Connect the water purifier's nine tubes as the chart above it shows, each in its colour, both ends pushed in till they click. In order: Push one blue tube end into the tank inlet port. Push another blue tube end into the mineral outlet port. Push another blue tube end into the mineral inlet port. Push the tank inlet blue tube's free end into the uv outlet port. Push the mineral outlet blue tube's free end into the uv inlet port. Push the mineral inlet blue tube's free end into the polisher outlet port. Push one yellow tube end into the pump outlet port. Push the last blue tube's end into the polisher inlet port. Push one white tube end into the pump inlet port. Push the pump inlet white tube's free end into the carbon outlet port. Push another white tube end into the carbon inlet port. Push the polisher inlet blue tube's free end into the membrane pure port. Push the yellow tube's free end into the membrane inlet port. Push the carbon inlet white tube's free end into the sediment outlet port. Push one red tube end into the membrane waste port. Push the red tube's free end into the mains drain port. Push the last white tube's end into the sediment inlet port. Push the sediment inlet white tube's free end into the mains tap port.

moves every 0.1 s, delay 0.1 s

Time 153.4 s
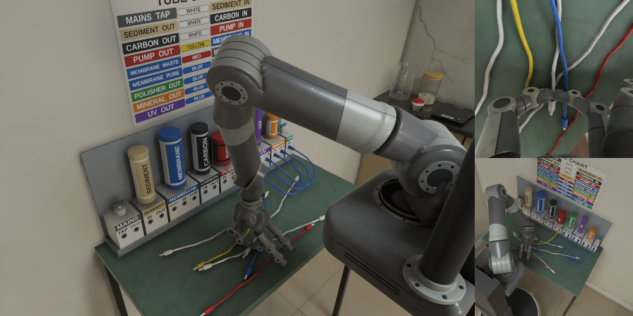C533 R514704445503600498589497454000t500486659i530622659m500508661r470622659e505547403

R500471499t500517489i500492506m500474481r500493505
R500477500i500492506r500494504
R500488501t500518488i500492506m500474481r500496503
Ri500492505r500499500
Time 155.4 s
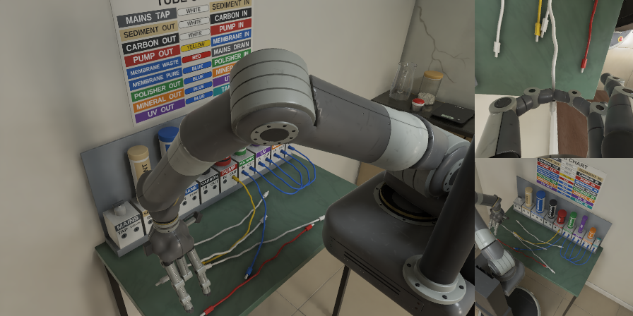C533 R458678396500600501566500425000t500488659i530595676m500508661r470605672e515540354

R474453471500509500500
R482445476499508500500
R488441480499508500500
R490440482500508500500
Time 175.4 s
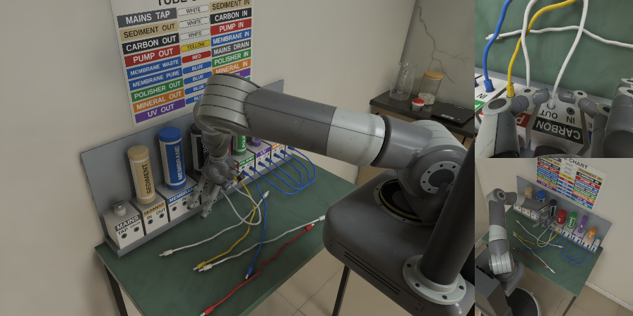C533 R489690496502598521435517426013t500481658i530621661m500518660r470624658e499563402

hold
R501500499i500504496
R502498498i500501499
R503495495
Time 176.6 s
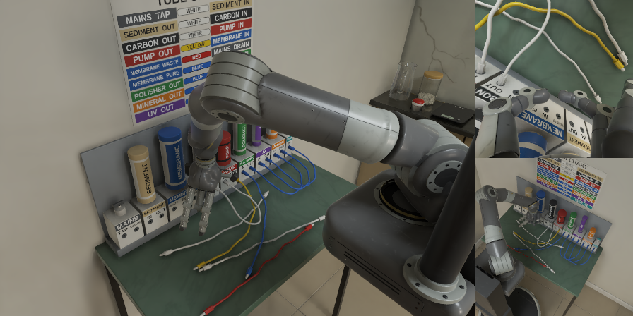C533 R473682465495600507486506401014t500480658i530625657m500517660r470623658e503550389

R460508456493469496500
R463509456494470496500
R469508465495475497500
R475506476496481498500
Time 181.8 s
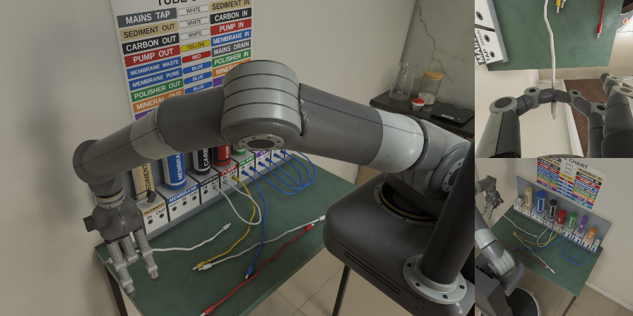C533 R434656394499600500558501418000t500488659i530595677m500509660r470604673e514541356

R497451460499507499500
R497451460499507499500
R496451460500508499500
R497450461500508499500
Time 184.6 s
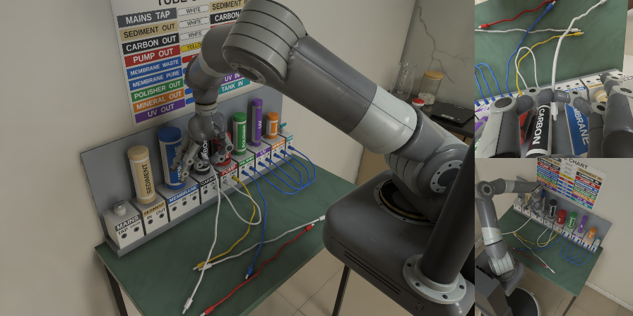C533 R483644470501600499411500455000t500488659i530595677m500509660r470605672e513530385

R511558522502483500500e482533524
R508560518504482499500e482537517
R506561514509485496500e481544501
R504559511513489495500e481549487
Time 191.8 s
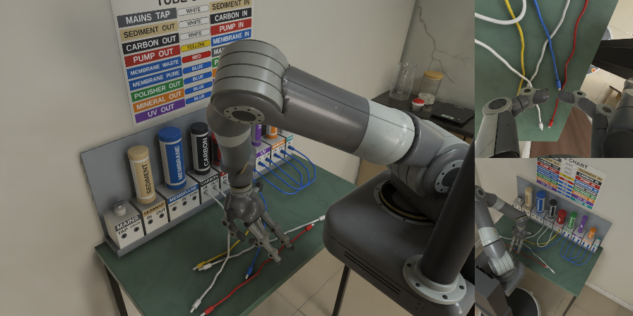C533 R511686430511599492583486446013t500481658i530625657m500517660r470625657e508542374

R507502488499487497500e502503486
R504501492500492498500
R501501496500496499500
hold
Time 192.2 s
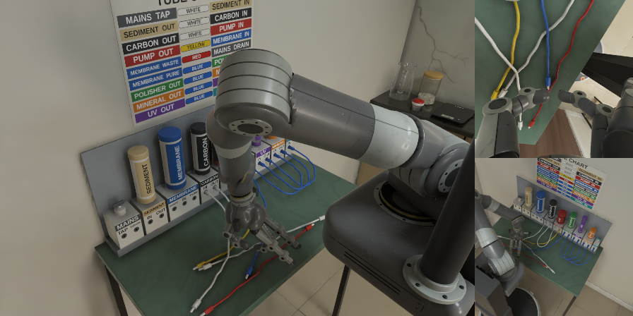C533 R514686425516598494591483462013t500481658i530625657m500517660r470625657e509543366

R500500501
hold
hold
hold
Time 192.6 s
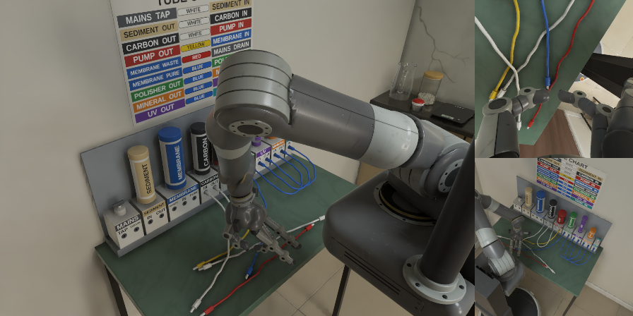C533 R514687425516598493591482462013t500481658i530625657m500517660r470625657e509543366

R501509502
R502519505
R503525507
R503528508
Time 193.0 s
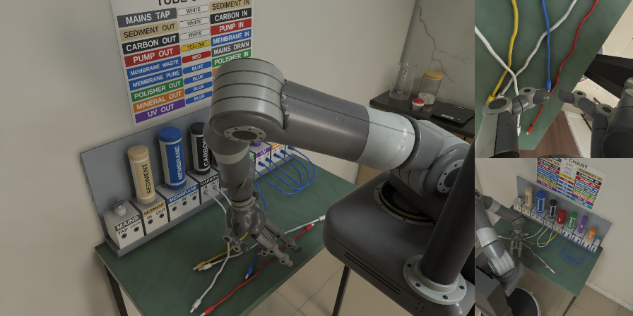C533 R514694427517598493591482462013t500481658i530625657m500517660r470625657e505549370

R503530507500499501500
R502529505
R501522503e493520506
R501514501
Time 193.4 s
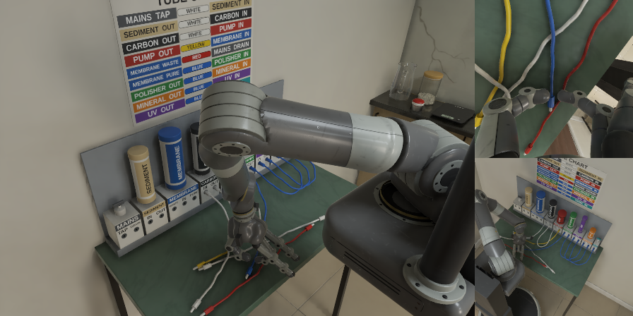C533 R515706429516598493591482463013t500481658i530625657m500517660r470625657e501559375

R500508500
R500505500
R500502498t500502500i500498502m500497499r500498501
R499502496t500504499i500495505m500492496r500494505
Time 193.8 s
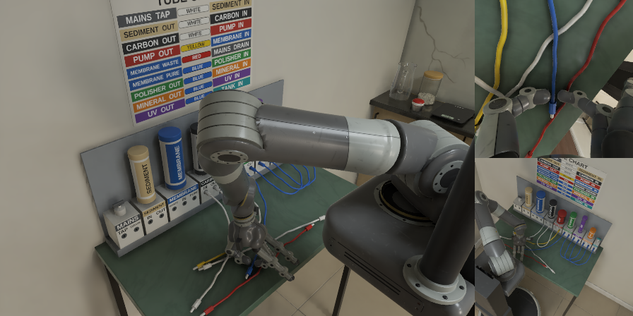C533 R515708429516599494591483463011t500482656i530625657m500517660r470625657e500561375

R499502495t500508497i500493506m500485492r500493506
R499501494t500513493i500492507m500479487r500492506
Rt500513493i500492506m500481489r500492506
R500501497t500514493i500492506r500492506
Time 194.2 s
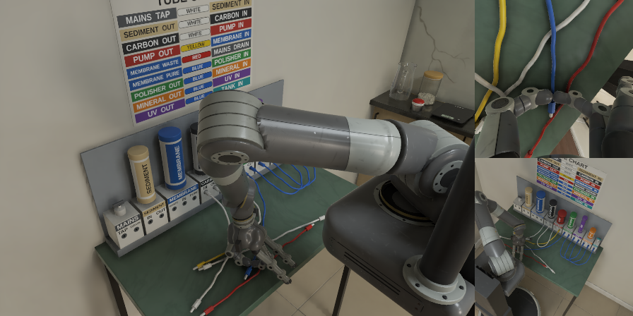C533 R514708428516599494591483463000t500486656i530616664m500508656r470615664e501560374

R500500499i500492506m500481489r500492505
R500499499t500515492i500492505m500480488r500492505
R500496499m500479487r500492505
R500490500t500515491i500498501r500492505
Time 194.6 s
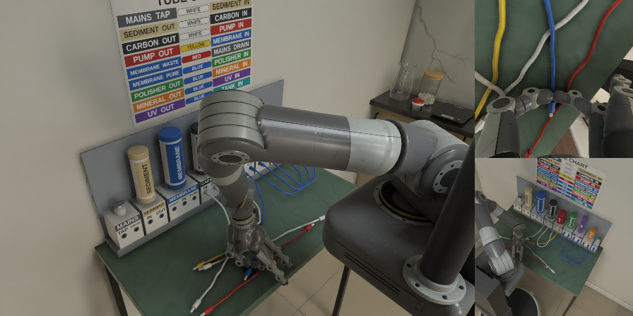C533 R514708427516599494591483463000t500487657i530607671m500508658r470607670e501560374

R500479500t500516490i500496502m500478485r500492504
R501471500i500495503r500493503
R501471500m500477485r500495502
R500477500i500496502r500497502e508483492
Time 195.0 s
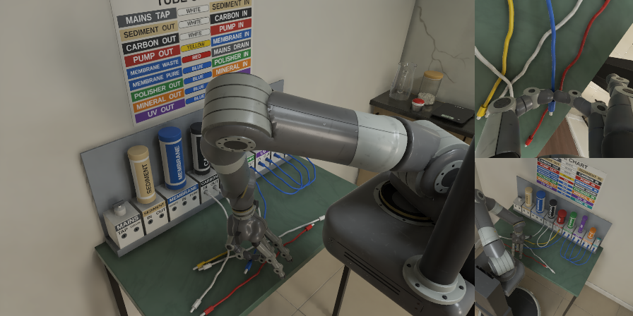C533 R514697427515599494591483463000t500487658i530602674m500508659r470597675e505550371

R500488500t500516489r500498501e504493495
R500497500t500517489m500477484e501498498
Ri500498501e500500500
Ri500497501m500476484
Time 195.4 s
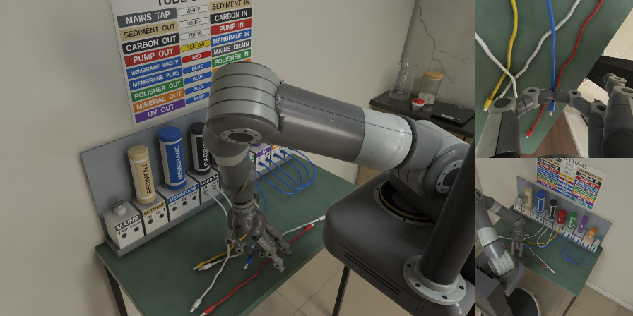C533 R514693427516599494591483463000t500487658i530599675m500508659r470595676e506548370

Rt500517488
R498493504500505500500
R494482509500514500500t500518488i500498501
R489476514500522501500
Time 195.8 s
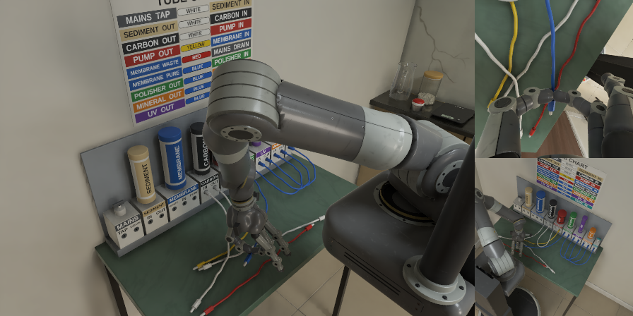C533 R514691428515599493589483457000t500488659i530596676m500508660r470595676e506547370

R486476518501528503500m500475483
R484481521502531504500m500475482e503488515
R483487522503532504500e501494513
R482493523504532504500t500518487e500497512
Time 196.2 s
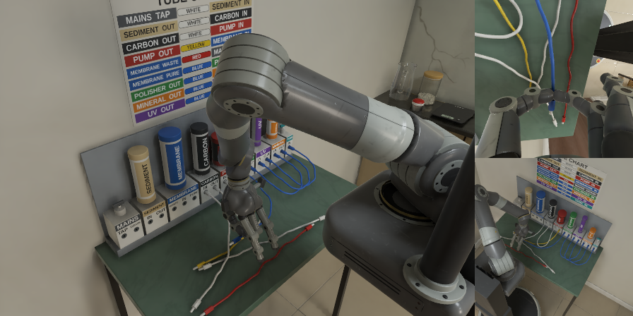C533 R506681438506599490558489419000t500488659i530595677m500508660r470595676e508540378

R482497523505532504500e499500510
R482499523505532503500e497504507
R482501523506532503500
R482501523507531502500
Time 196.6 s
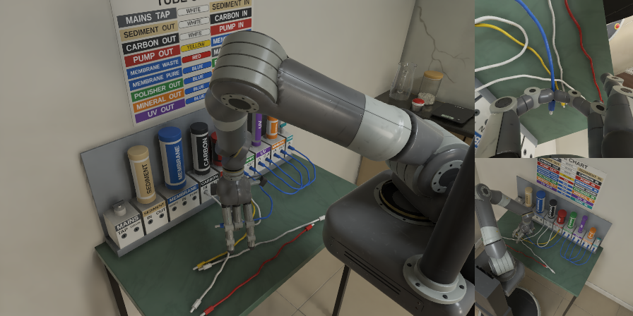C533 R498681448498600498513498401000t500488660i530595677m500508660r470595676e507541381

R482501523507531502500
R481501524508531501500
R481502525508532500500
R478505526507531499500
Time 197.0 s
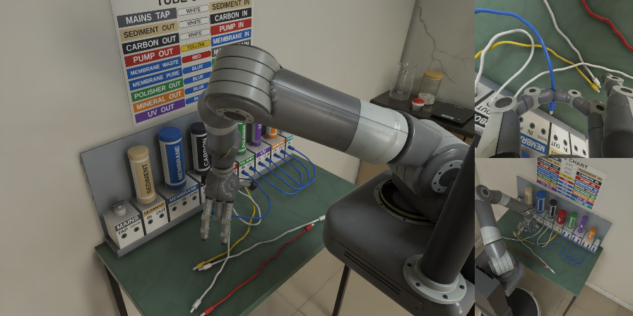C533 R489681459498599510465509407000t500488660i530595677m500508660r470595676e504547380

R476508528506529498500e487535500
R476511529505525498500
R478513525504517499500
R483513521503509500500m500475482
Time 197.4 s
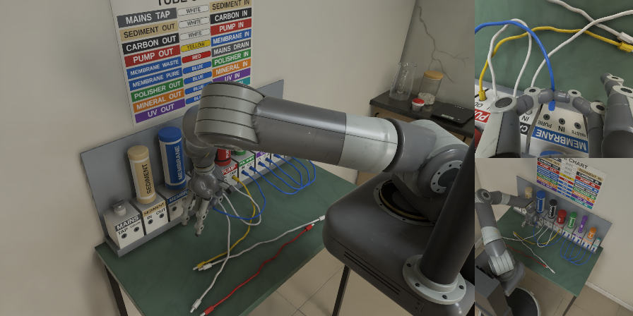C533 R479686471507598516434517427000t500488660i530595677m500508660r470595676e499562382

R489510514501504500500
R494506507
R497502502
hold
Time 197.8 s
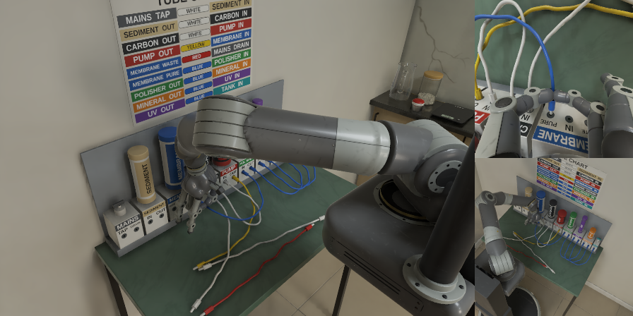C533 R476689475508598517431517429000t500488660i530595677m500508660r470595676e498566386

hold
hold
hold
R499501503
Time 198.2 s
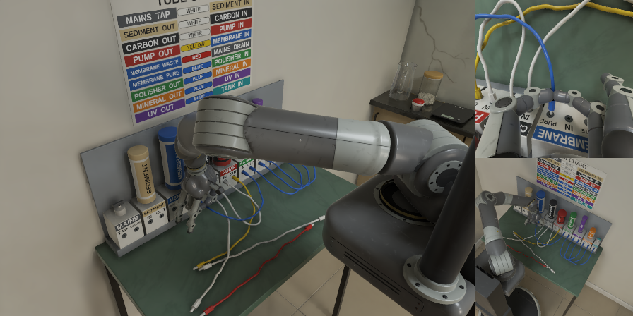C533 R476689475507598517431517429000t500488660i530595677m500508660r470595676e498566386

R498502506501500501500
R498503506
R498503503
R498502502
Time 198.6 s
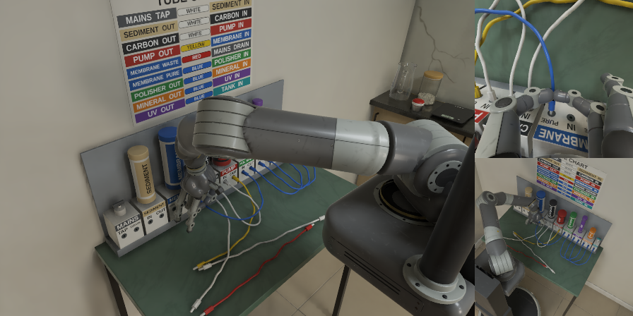C533 R475690477507598518431517430000t500488660i530595677m500508660r470595676e498568387

R498502502
R497501503
R496499504
R495497504
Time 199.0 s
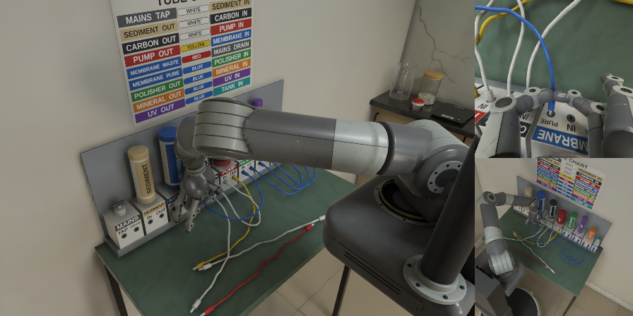C533 R474691478507598518431517429000t500488660i530595677m500508660r470595676e497569388

R495496505
hold
hold
hold
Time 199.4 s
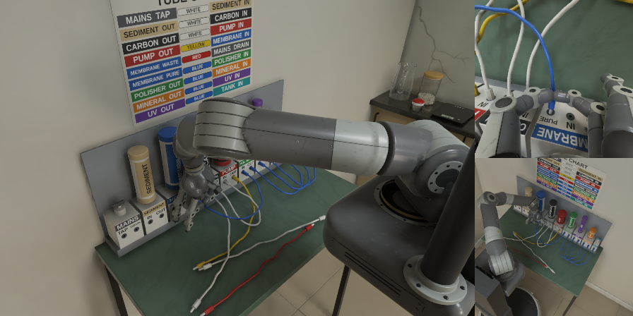C533 R474690478507598517432517429000t500488660i530595677m500508660r470595676e497569389

R499498501
R502498498
R504498497
R505498496
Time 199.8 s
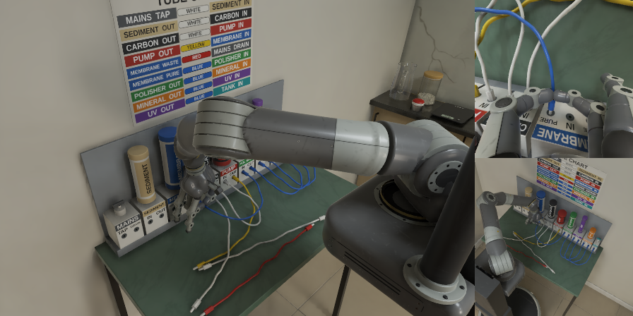C533 R474690477506598518431517429000t500488660i530595677m500508660r470595676e498568388

R504497495
R503497497
R502498499
hold
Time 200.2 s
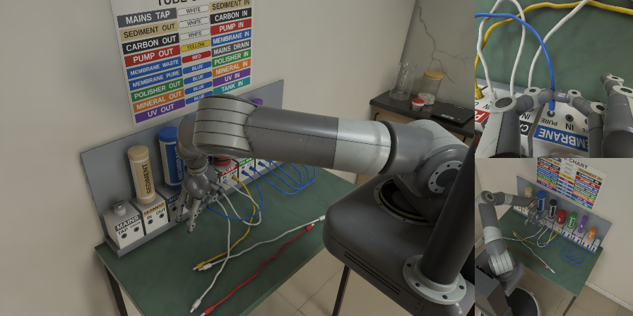C533 R476689476506598518431517429000t500488660i530595677m500508660r470595676e498566386

hold
hold
hold
hold
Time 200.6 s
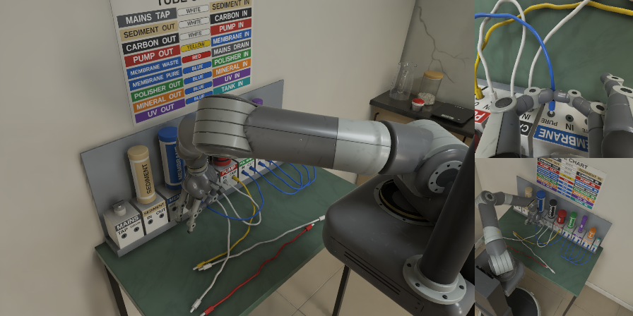C533 R476689476506598518431517429000t500488660i530595677m500508660r470595676e498566386

hold
R498501502499501499500
R497502505
R497503505
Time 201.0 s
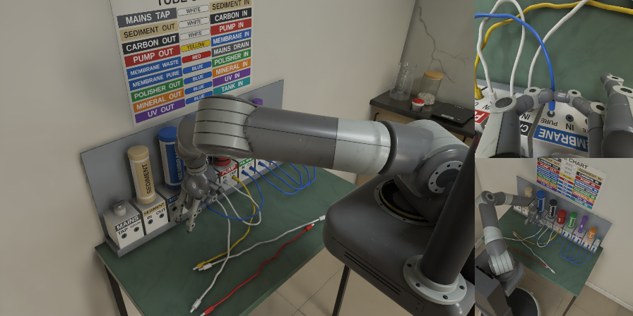C533 R475690477508598517431517430000t500488660i530595677m500508660r470595676e498567387

R498502503
R498502502
R498502502
R498501503
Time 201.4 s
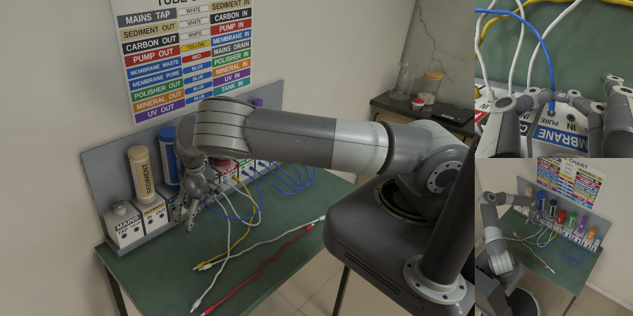C533 R474691478507598517431517430000t500488660i530595677m500508660r470595676e498568388

R497499503
R496498503
R496498504
hold
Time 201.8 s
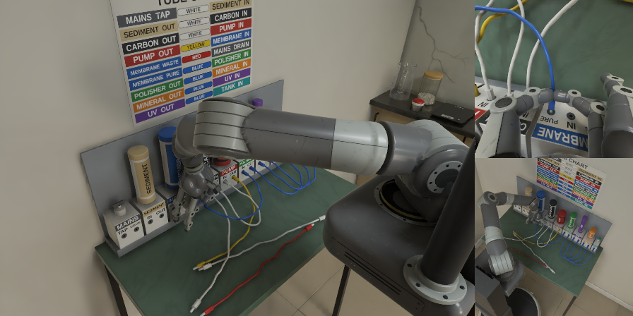C533 R473690479508598517431517430000t500488660i530595677m500508660r470595676e497569389

hold
hold
R497499502501498502500
R496499505502496503500
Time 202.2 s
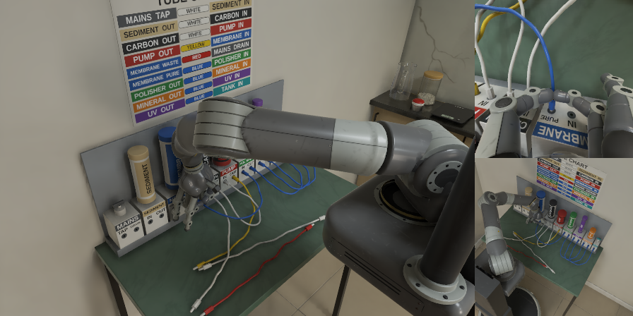C533 R473690479507598517431517430000t500488660i530595677m500508660r470595676e497569390

R495498507503496503500
R493498508503497503500
R491498508502498502500
R492498508
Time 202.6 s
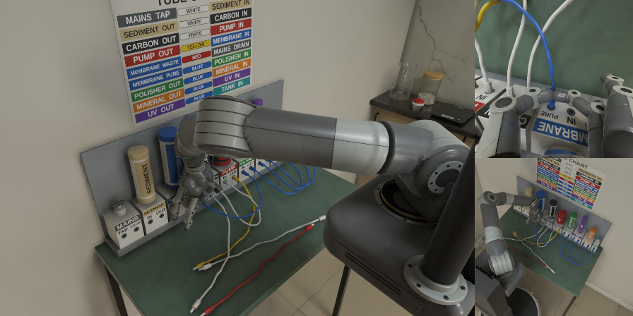C533 R472690480503598520435517426000t500488660i530595677m500508660r470595676e498568389

R494498507
hold
R497499503
R499500501
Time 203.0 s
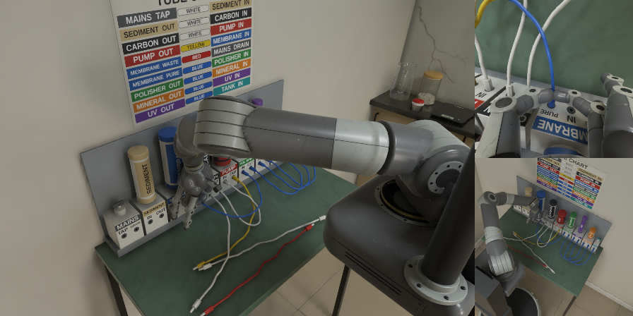C533 R471690481503598521435517426000t500488660i530595677m500508660r470595676e498568389

R500500500
R501500499
hold
hold
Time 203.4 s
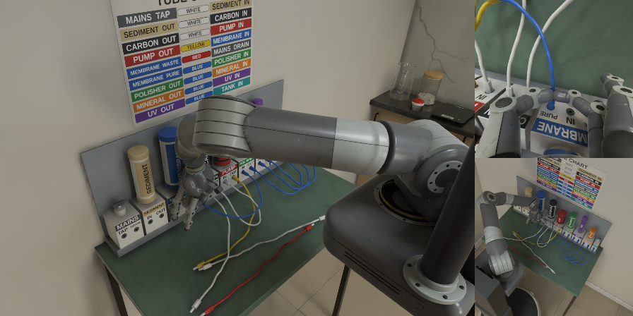C533 R472690480502598521435517426000t500488660i530595677m500508660r470595676e498567388

R500500500
R501500500t500512490i500508496m500482488r500508496
R501499500t500502495i500520488m500497496r500520489
R501499499t500494498i500521487m500508500r500520488
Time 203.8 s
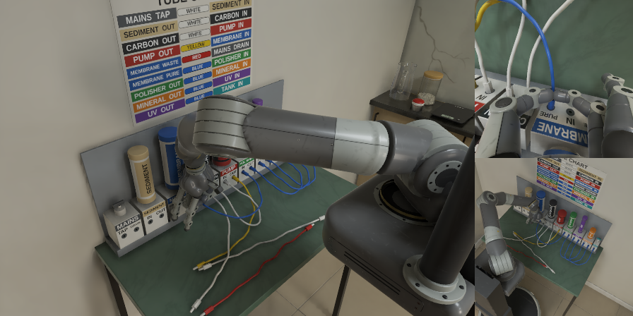C533 R472690480502598521435517426000t500488660i530598675m500508660r470599674e498567388

R502498498t500493498i500516489m500510500r500516489
R503495495t500493500i500513490m500510502r500514489
R506487488499498500500t500496500i500509493m500504501
R510479479498495500500i500507495
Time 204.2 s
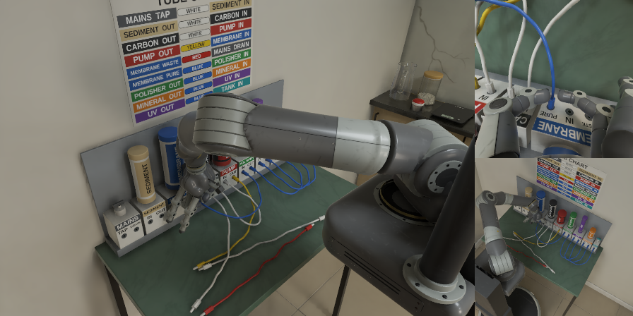C533 R474687477502598521436517425013t500481658i530622659m500518660r470623659e499564385

R511480469496486501500
R509486461494476501500e512467487
R506494462492471501500e510474494
R503500466491470500500e507482503
